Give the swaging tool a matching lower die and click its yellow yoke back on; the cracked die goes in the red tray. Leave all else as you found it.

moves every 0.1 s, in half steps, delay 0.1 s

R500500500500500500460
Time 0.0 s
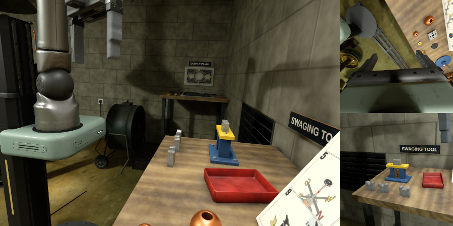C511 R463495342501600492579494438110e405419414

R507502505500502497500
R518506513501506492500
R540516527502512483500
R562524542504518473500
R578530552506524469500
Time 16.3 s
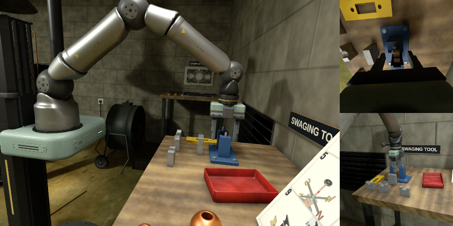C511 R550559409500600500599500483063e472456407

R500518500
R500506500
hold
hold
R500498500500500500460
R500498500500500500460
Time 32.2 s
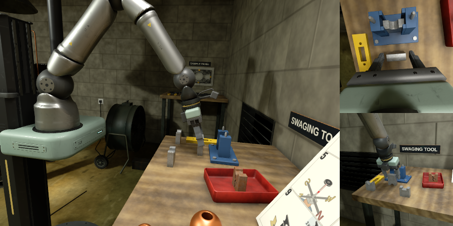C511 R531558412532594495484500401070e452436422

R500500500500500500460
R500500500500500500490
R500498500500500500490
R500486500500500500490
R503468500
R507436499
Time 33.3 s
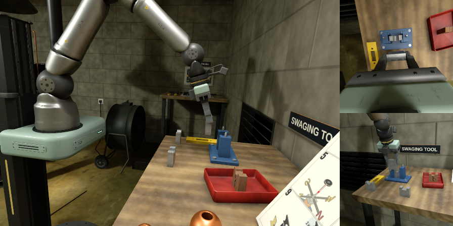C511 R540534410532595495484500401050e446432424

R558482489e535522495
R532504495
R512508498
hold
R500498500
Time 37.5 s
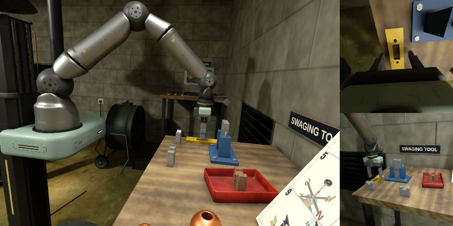C511 R538563441500600500483500401067e467450436

R500528500
R500524500
R500516500
hold
hold
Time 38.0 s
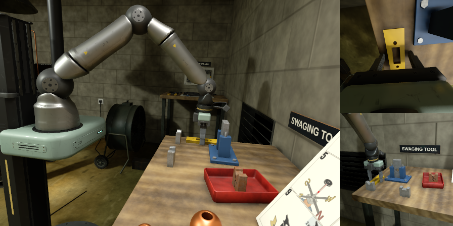C511 R538569441500600500483500401067e469452436

hold
R500500500500500500460
R500500500500500500460
R500500500500500500460
R500500500500500500490
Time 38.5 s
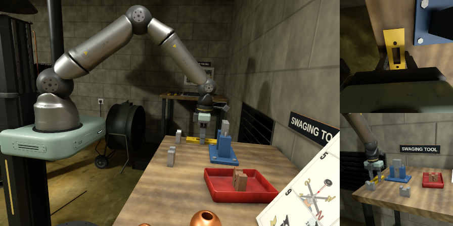C511 R538569441500600500483500401046e469452436

R500492500500500500490
R500480500500500500490
R503452500
R501424502
R502402496500506500500
R506392488500516500500
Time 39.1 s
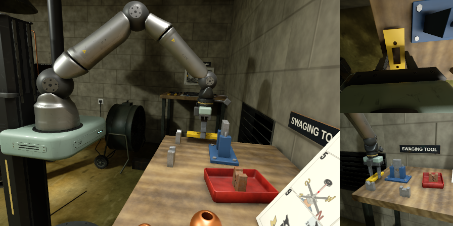C511 R538557441500600500482500402046e463446436

R510396477500532500500
R514408463500550500500
R518424455500560500500
R518438452500564500500
R518452452500566500500
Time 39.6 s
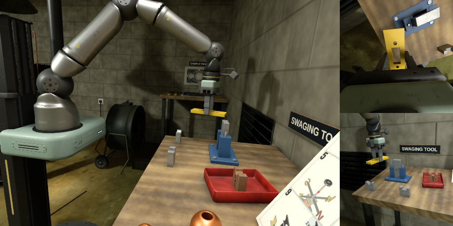C511 R541533432500600500444500417046e457440434

R518460452500566500500
R518468452500566500500
R518474452500566500500
R518484452500564500500
R518492452500564500500
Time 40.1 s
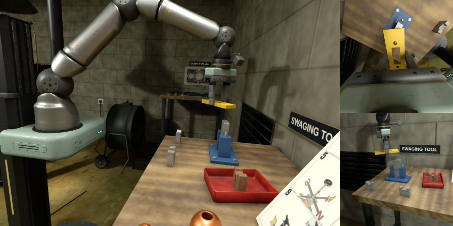C511 R546524419500600500406500467046e460443432

R518510455499562498500
R516532459499556498500
R510542471500542500500
R506536485500522500500
R502522496
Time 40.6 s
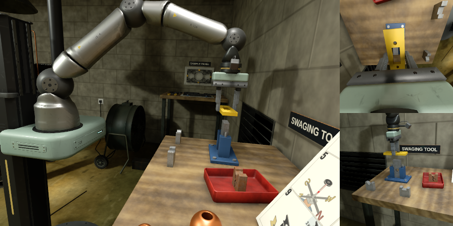C511 R550531409500600500401500515046e466448431

R499508498
hold
hold
hold
R500508500
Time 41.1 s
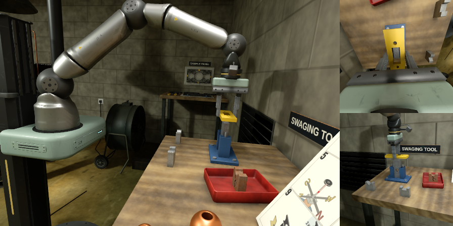C511 R550533409500600500401500516046e466449431

R500518500
R500524500
R500524500
R500530500
R500536500
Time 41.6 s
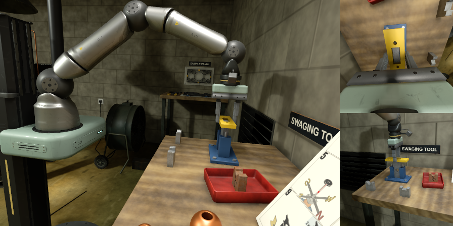C511 R550541409500600500401500516046e468451431

R498536501
R500532500
R500528500
R500530500
R500532500
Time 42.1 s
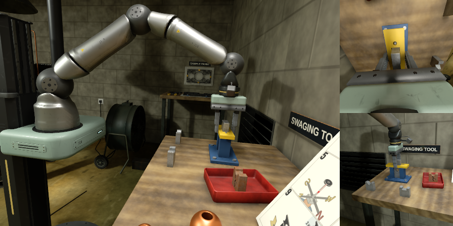C511 R550548409500600500401500516046e471453431

R500540500
R500540500
R500542500
hold
hold
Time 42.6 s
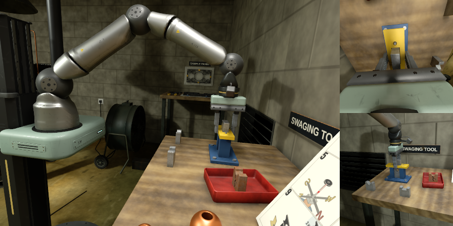C511 R550550409500600500401500516046e471454431

R500520500
R500510500e503506510
R500500500e500502510
R500490500e500498503
R500488500e500496500
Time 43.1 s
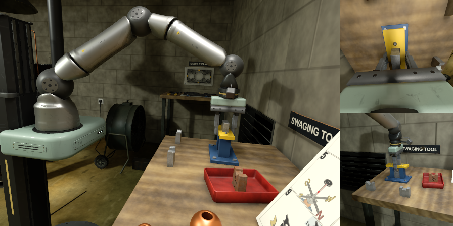C511 R550550409500600500401500516046e471454432

Re500498500
hold
hold
R500490500498500501521
hold
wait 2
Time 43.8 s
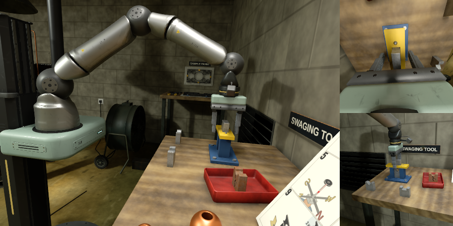C511 R550548409500600500401500516067e471454433

R498502501
R500490500
R500472500
R496448501500500497500
R488430502499500493500
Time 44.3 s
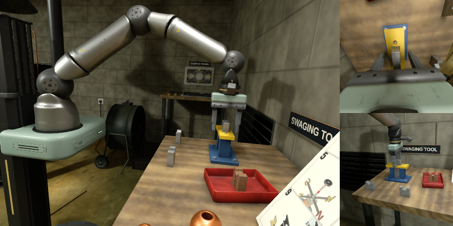C511 R550544409500600500401500516067e468451433

R470420501498500481500
R454420504497500471500
R445424506498500466500
R450438505498500468500
R461456503498500478500
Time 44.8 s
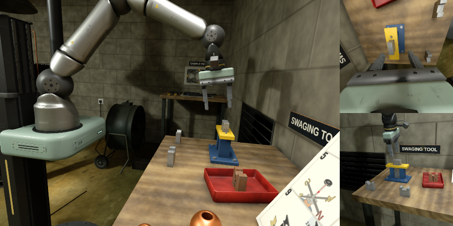C511 R540523410523597498404523516067e443430433

R476474502499500486500
R488490502
hold
hold
hold
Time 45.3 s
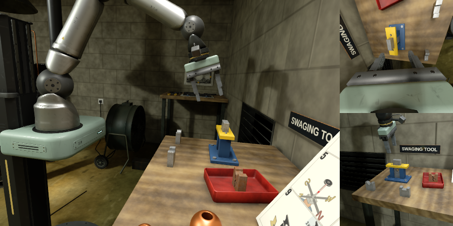C511 R535518410532595497407532515067e436427432

hold
hold
hold
hold
hold
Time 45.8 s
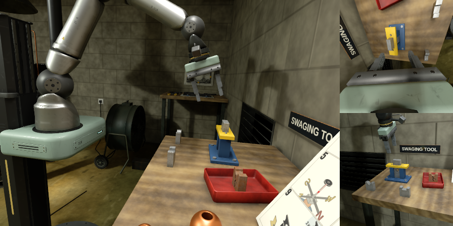C511 R535518410532595497407532515067e436427432

hold
hold
hold
hold
hold
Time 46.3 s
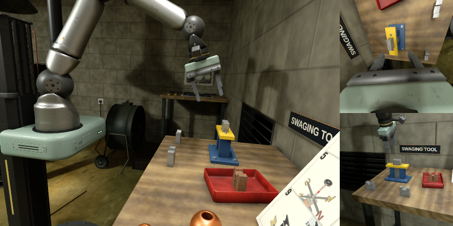C511 R535518410532595497407532515067e436427432

done
